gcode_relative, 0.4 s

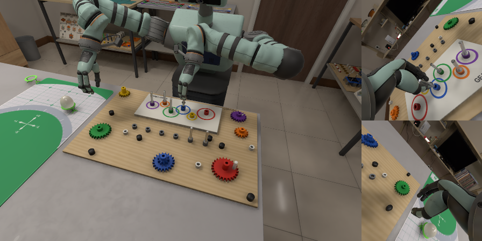R 635 -272 126, 0 0 -100, 100 -1 0, 27, tips 12 19 104, 20 59 105, 6 59 106. L 525 11 85, 0 -1 -100, -100 1 0, 3, tips 13 -30 104, 20 -45 105, 5 -45 105. Base. Camera 1075 151 482, -71 -19 -67, -29 96 3

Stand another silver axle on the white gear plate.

T2 G91 G1 X-1.8 Y-0.7 Z-7.3 A0.1 B-0.4 C0.0 S1.1
